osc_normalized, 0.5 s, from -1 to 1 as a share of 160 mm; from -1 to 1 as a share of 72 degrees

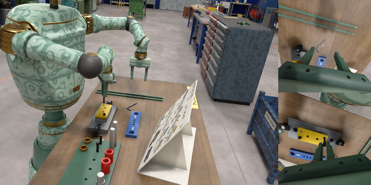R 273 61 124, 0 -1 -100, -70 72 -1, 12. L 382 269 164, 1 -1 -100, 97 25 0, 66. Base. Camera 786 -957 663, -28 87 -42, 94 34 9

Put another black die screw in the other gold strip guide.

[-0.004, -0.010, -0.059, 0.008, -0.013, 0.000, 1.00, 0.000, 0.000, 0.000, 0.000, 0.000, 0.000, -0.19, 0.000, 0.000, 0.000]
